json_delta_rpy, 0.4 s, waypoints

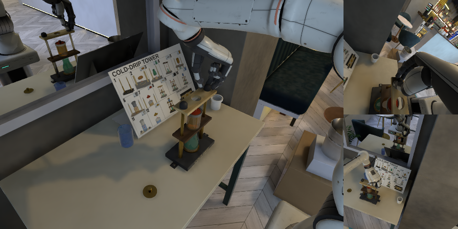R 551 -197 283, 1 0 -100, -47 -88 0, 13, tips 28 51 176, 33 81 177, 9 88 178, -15 61 79, -31 59 72. Base. Camera 221 393 689, 49 -60 -64, -76 -65 2

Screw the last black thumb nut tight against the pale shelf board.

{"arm": {"position": {"x": -2.8, "y": 0.2, "z": 0.0}, "rotation": {"roll": 0.5, "pitch": 1.0, "yaw": -21.7}, "grip": 0.00, "thumb": {"thumb_x": -2.4, "thumb_y": 21.8, "thumb_z": -7.9}, "index": {"index_x": -1.9, "index_y": -8.3, "index_z": -3.0}, "middle": {"middle_x": -1.0, "middle_y": -16.9, "middle_z": -7.0}, "ring": {"ring_x": -0.4, "ring_y": 0.6, "ring_z": -0.5}, "little": {"little_x": 0.8, "little_y": -0.1, "little_z": 0.0}}, "base": {"forward": -0.1, "left": -0.3, "turn_left": 0.0}}
